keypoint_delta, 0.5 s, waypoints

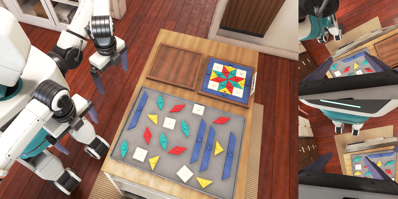R -228 710 275, 0 100 0, 59 0 81, 128. L -135 707 506, 0 100 0, 59 0 81, 128. Base. Camera 936, 1 86 50, 100 -1 0

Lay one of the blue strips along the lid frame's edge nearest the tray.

R499500501500500499500500499 L499500501 B549501520
